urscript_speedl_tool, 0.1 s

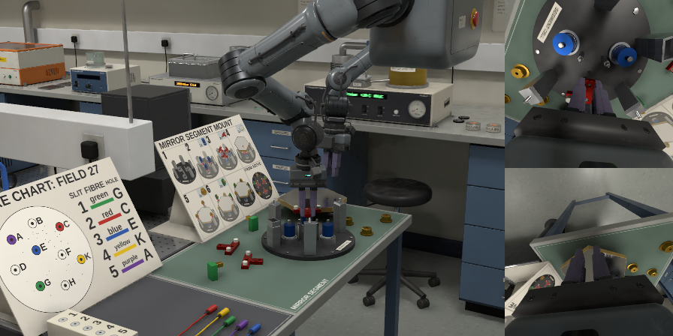R 233 601 2039, -9 98 -15, 85 0 -53, 18. L 137 616 1727, 0 100 0, -100 0 3, 17. Base. Camera 695, -1 27 96, 100 2 0

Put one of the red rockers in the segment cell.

speedl(in_tool([0.000, 0.000, 0.000, 0.00, 0.00, 0.00]), a=5) # right
rq_move(206) # right
speedl(in_tool([0.002, -0.001, 0.008, 0.00, 0.00, 0.00]), a=5) # left
rq_move(255) # left
set_base([0.000, 0.000, 0.00])
